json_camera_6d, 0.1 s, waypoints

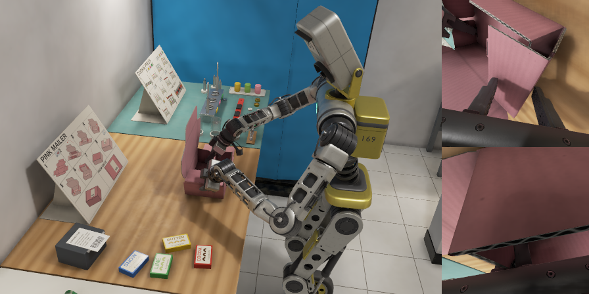R -56 57 1963, -55 66 51, -17 51 -84, 3. L -65 131 1730, -38 26 89, -15 93 -33, 55. Base. Camera 1099, 3 -85 -52
{"right": {"position": [-0.056, 0.057, 1.963], "rotation": [0.821, 0.545, 0.170, -0.168, 0.514, -0.841], "gripper": 0.003}, "left": {"position": [-0.065, 0.131, 1.730], "rotation": [0.913, 0.257, 0.315, -0.148, 0.932, -0.332], "gripper": 0.055}, "base": [0.000, 0.000, 0.000]}

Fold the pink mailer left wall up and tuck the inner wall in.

{"right": {"position": [-0.056, 0.062, 1.964], "rotation": [0.822, 0.541, 0.178, -0.157, 0.516, -0.842], "gripper": 0.000}, "left": {"position": [-0.065, 0.119, 1.745], "rotation": [0.885, 0.352, 0.305, -0.162, 0.847, -0.507], "gripper": 0.054}, "base": [0.000, 0.000, 0.000]}
